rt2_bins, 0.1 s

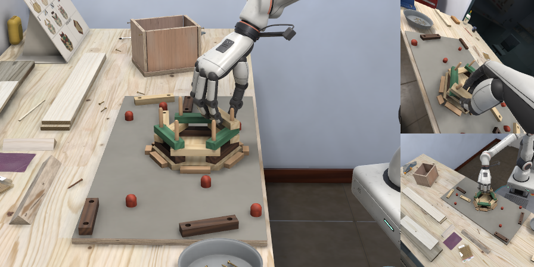R 482 -211 105, 0 0 -100, 93 36 0, 21, tips 22 45 176, 30 88 178, 6 87 177, -18 85 172, -39 86 155. Base. Camera 829 1246 736, -18 -89 -42, -98 20 -1

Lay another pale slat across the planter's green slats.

0 128 128 129 128 128 128 241 127 117 131 128 135 130 128 129 129 128 129 128 128 128 128 128 128 128
